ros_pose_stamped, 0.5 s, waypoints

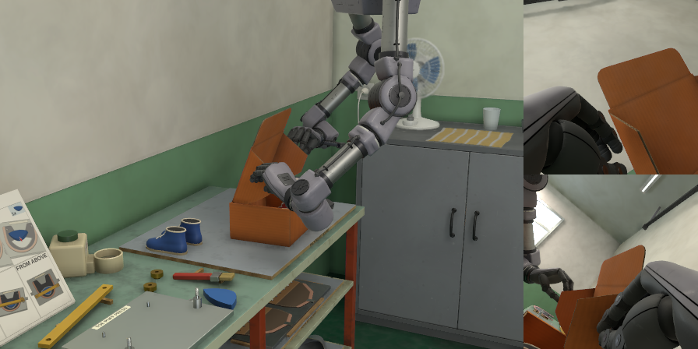R 168 -133 193, 57 61 -55, 37 40 84, 0, tips 14 43 123, 21 53 126, 5 51 126, -11 51 122, -29 52 110. L 332 146 195, 33 -85 -41, -15 38 -91, 10, tips 15 -34 125, 22 -60 125, 5 -59 126, -12 -60 121, -31 -61 109. Base. Camera 720 1814 686, -21 -94 -26, -97 22 -1
right_pose: {position: {x: 0.1680, y: -0.1326, z: 0.1933}, orientation: {x: 0.322, y: 0.818, z: 0.443, w: 0.176}}
right_gripper: {position: 0.0000}
right_thumb: {thumb_x: 0.0142, thumb_y: 0.0430, thumb_z: 0.1233}
right_index: {index_x: 0.0209, index_y: 0.0525, index_z: 0.1262}
right_middle: {middle_x: 0.0050, middle_y: 0.0508, middle_z: 0.1257}
right_ring: {ring_x: -0.0111, ring_y: 0.0506, ring_z: 0.1219}
right_little: {little_x: -0.0292, little_y: 0.0525, little_z: 0.1097}
left_pose: {position: {x: 0.3316, y: 0.1457, z: 0.1947}, orientation: {x: -0.155, y: 0.825, z: -0.535, w: 0.100}}
left_gripper: {position: 0.0102}
left_thumb: {thumb_x: 0.0149, thumb_y: -0.0343, thumb_z: 0.1247}
left_index: {index_x: 0.0216, index_y: -0.0596, index_z: 0.1254}
left_middle: {middle_x: 0.0050, middle_y: -0.0593, middle_z: 0.1255}
left_ring: {ring_x: -0.0119, ring_y: -0.0595, ring_z: 0.1214}
left_little: {little_x: -0.0309, little_y: -0.0606, little_z: 0.1095}
base: {forward: 0.0000, left: 0.0000, turn_left: 0.000}

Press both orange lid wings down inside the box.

right_pose: {position: {x: 0.1698, y: -0.1022, z: 0.1883}, orientation: {x: 0.378, y: 0.795, z: 0.428, w: 0.206}}
right_thumb: {thumb_x: 0.0148, thumb_y: 0.0458, thumb_z: 0.1228}
right_index: {index_x: 0.0202, index_y: 0.0488, index_z: 0.1250}
right_middle: {middle_x: 0.0050, middle_y: 0.0499, middle_z: 0.1252}
right_ring: {ring_x: -0.0107, ring_y: 0.0515, ring_z: 0.1219}
right_little: {little_x: -0.0294, little_y: 0.0529, little_z: 0.1097}
left_pose: {position: {x: 0.3249, y: 0.1165, z: 0.1897}, orientation: {x: -0.111, y: 0.828, z: -0.544, w: 0.074}}
left_gripper: {position: 0.0022}
left_thumb: {thumb_x: 0.0160, thumb_y: -0.0417, thumb_z: 0.1228}
left_index: {index_x: 0.0215, index_y: -0.0563, index_z: 0.1244}
left_middle: {middle_x: 0.0050, middle_y: -0.0569, middle_z: 0.1245}
left_ring: {ring_x: -0.0119, ring_y: -0.0555, ring_z: 0.1214}
left_little: {little_x: -0.0299, little_y: -0.0566, little_z: 0.1095}
base: {forward: 0.0003, left: -0.0009, turn_left: -0.001}
